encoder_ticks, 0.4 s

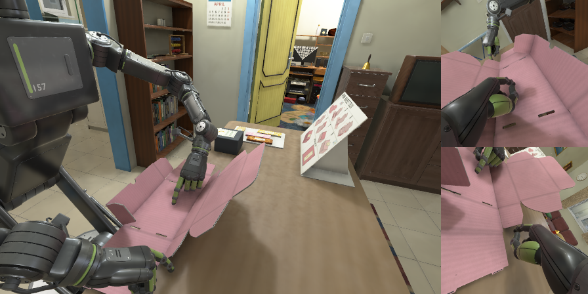R joints 19 39 -22 91 61 -55 -42, 510 -253 785, 22 -3 -98, 62 78 12, 0, tips 33 78 94, 29 110 121, 5 40 64, -10 38 59, -22 38 55. L joints 62 36 -91 80 115 -43 -57, 441 68 770, -14 -15 -98, -17 98 -12, 0, tips 33 -78 94, 29 -110 121, 5 -40 64, -9 -38 59, -22 -38 55. Torso joints 419. Base. Camera 711 -452 1240, -25 86 -45, 95 31 5
2267,2490,1802,3085,2743,1420,1573,0,33,78,94,29,110,121,5,40,64,-10,38,59,-22,38,55,2754,2456,1011,2954,3360,1556,1404,0,33,-78,94,29,-110,121,5,-40,64,-9,-38,59,-22,-38,55,419,0,0,2048

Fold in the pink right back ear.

2345,2459,1800,2901,3039,1290,1282,0,33,78,94,29,111,121,5,40,64,-10,38,59,-22,38,54,2763,2445,982,2948,3329,1550,1429,0,33,-78,95,26,-82,126,5,-40,64,-9,-38,59,-22,-38,55,418,0,0,2048
